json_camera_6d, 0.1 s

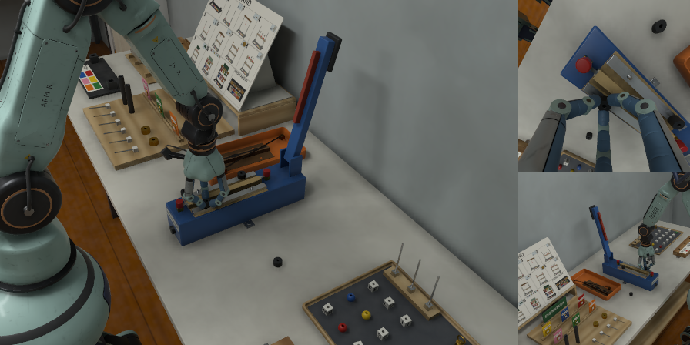R -121 65 1145, 0 78 62, 75 -41 52, 13, tips 0 -14 145, 13 7 145, -13 7 145. Base. Camera 863, 0 -78 -62
{"arm": {"position": [-0.121, 0.065, 1.145], "rotation": [-0.665, -0.466, 0.583, 0.747, -0.411, 0.523], "gripper": 0.013, "thumb": [0.000, -0.014, 0.145], "index": [0.013, 0.007, 0.145], "middle": [-0.013, 0.007, 0.145]}, "base": [0.000, 0.000, 0.000]}

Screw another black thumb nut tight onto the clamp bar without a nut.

{"arm": {"position": [-0.121, 0.066, 1.146], "rotation": [-0.228, -0.607, 0.762, 0.974, -0.140, 0.180], "gripper": 0.000, "thumb": [0.000, 0.003, 0.136], "index": [-0.009, -0.005, 0.131], "middle": [0.008, -0.004, 0.132]}, "base": [0.000, 0.000, 0.000]}
